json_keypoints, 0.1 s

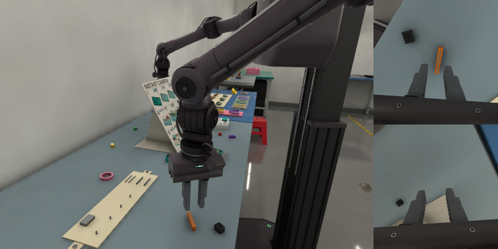R 524 -470 105, 0 0 -100, -69 -72 0, 30. L 340 381 56, 0 0 -100, 95 33 0, 24. Base. Camera 350 836 391, 2 -95 -31, -100 -3 3
{"right": {"points": [523.7, -469.4, 224.5, 541.2, -451.5, 104.5, 506.3, -487.6, 104.5]}, "left": {"points": [339.7, 381.5, 176.4, 360.8, 388.7, 56.4, 319.2, 374.3, 56.3]}, "base": [0.0, 0.0, 0.000]}

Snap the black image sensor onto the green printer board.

{"right": {"points": [537.9, -427.5, 223.4, 552.0, -406.8, 103.4, 523.6, -448.3, 103.4]}, "left": {"points": [339.6, 381.8, 176.4, 360.7, 388.8, 56.4, 319.1, 374.4, 56.4]}}
